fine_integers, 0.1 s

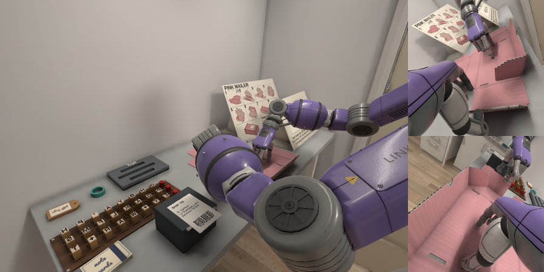R 505 -96 17, -4 0 -100, 2 100 0, 45, tips 15 6 125, 15 89 126, 6 44 73, -10 40 65. L 516 138 54, 6 -13 -99, -38 91 -14, 25, tips 18 -21 105, 16 -77 108, 6 -44 74, -10 -40 66. Base. Camera 177 614 449, 62 -68 -39, -73 -68 1
50492,-9565,1715,-263,-31037,-3,4536,1549,587,12508,1457,8879,12587,634,4367,7264,-990,4027,6461,51630,13783,5416,-6085,30425,-2122,2468,1755,-2055,10497,1599,-7690,10784,632,-4356,7429,-987,-4024,6588,0,0,0

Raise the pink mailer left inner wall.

50214,-9846,289,-217,-30911,56,5244,1458,137,12441,1499,9327,12557,636,4377,7211,-991,4026,6472,51564,12268,3738,-6111,30467,-2148,2617,1914,-1815,10542,1591,-7762,10823,634,-4331,7476,-987,-4023,6596,0,3,1
